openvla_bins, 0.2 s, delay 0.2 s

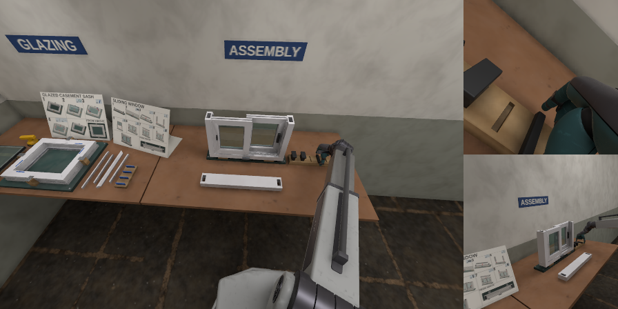R 524 19 1096, 0 66 75, 8 -74 66, 50, tips 15 0 122, 16 94 121, 6 36 87, -8 31 78, -18 32 70. Base. Head 5 48. Camera 873, 0 -67 -74

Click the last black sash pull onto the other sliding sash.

128 128 128 128 128 128 110 128 129 128 128 126 128 128 128 128 128 128 128 128 128 128 128 128 128 128 128
